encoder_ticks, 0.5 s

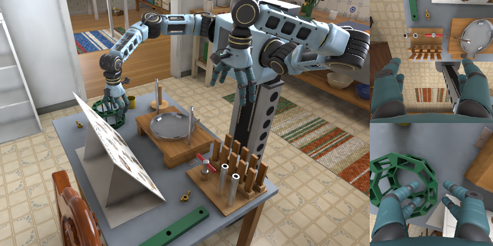R joints 95 26 -113 63 -76 73 100, 590 -188 79, 0 1 -100, -41 91 0, 43, tips 19 -30 131, 19 30 131, -19 30 131, -19 -30 131. L joints 151 62 -124 105 -59 105 -51, 400 301 362, 0 0 -100, 0 -100 0, 112, tips 19 66 131, 19 -66 131, -19 -66 131, -19 66 131. Torso joints 630. Base. Camera 908 786 734, -47 -66 -59, -83 56 4
3129,2341,762,2760,1186,2882,3181,43,19,-30,131,19,30,131,-19,30,131,-19,-30,131,3769,2750,641,3246,1378,3238,1471,112,19,66,131,19,-66,131,-19,-66,131,-19,66,131,630,0,0,2048

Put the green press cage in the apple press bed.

3127,2341,761,2759,1185,2880,3180,20,19,-18,131,19,18,131,-19,18,131,-19,-18,131,3769,2750,641,3246,1378,3238,1471,112,19,66,131,19,-66,131,-19,-66,131,-19,66,131,630,0,0,2048
